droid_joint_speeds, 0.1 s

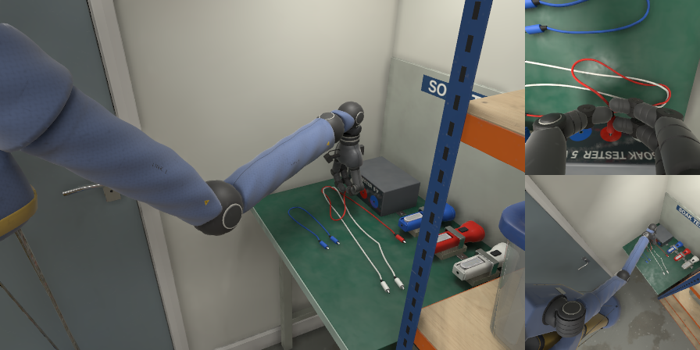R joints 36 7 6 64 9 -98 -70, 950 -418 60, 3 -2 -100, 61 79 0, 0, tips 0 -12 159, 15 5 161, -15 12 160. Torso joints 919. Base. Camera -77 -792 748, 71 49 -50, 54 -84 -5

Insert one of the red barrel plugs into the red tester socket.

[0.02, -0.01, 0.03, -0.19, -0.03, 0.17, 0.01, 1.00, 0.000, 0.000, 0.000, 0.000, 0.000, 0.000, 0.000, 0.000, 0.000, 0.000, 0.000, 0.000, 0.00]
